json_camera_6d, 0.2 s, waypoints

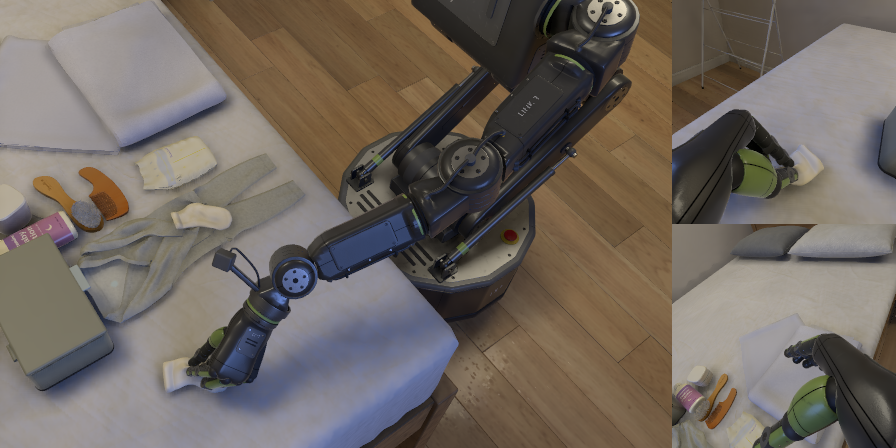R -234 -419 1141, -40 91 14, -81 -42 40, 96, tips 15 -12 123, 21 106 124, 4 106 125, -13 107 122, -28 104 102. L -215 219 1032, -69 37 62, 8 -82 57, 0, tips 16 -38 125, 17 -51 126, 7 -44 68, -9 -40 61, -21 -40 55. Camera 1015, 7 -57 -82
{"right": {"position": [-0.234, -0.419, 1.141], "rotation": [-0.422, -0.046, -0.905, -0.813, -0.422, 0.401], "gripper": 0.096, "thumb": [0.015, -0.012, 0.123], "index": [0.021, 0.106, 0.124], "middle": [0.004, 0.106, 0.125], "ring": [-0.013, 0.107, 0.122], "little": [-0.028, 0.104, 0.102]}, "left": {"position": [-0.215, 0.219, 1.032], "rotation": [-0.720, -0.444, -0.533, 0.078, -0.815, 0.574], "gripper": 0.000, "thumb": [0.016, -0.038, 0.125], "index": [0.017, -0.051, 0.126], "middle": [0.007, -0.044, 0.068], "ring": [-0.009, -0.040, 0.061], "little": [-0.021, -0.040, 0.055]}}

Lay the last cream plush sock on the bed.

{"right": {"position": [-0.234, -0.419, 1.141], "rotation": [-0.421, -0.047, -0.906, -0.813, -0.423, 0.400], "gripper": 0.096, "thumb": [0.015, -0.012, 0.123], "index": [0.021, 0.106, 0.124], "middle": [0.004, 0.106, 0.125], "ring": [-0.013, 0.107, 0.122], "little": [-0.028, 0.104, 0.102]}, "left": {"position": [-0.215, 0.202, 1.015], "rotation": [-0.719, -0.445, -0.533, 0.079, -0.815, 0.574], "gripper": 0.000, "thumb": [0.020, -0.077, 0.103], "index": [0.025, -0.014, 0.102], "middle": [0.007, -0.044, 0.065], "ring": [-0.010, -0.040, 0.059], "little": [-0.021, -0.040, 0.053]}}
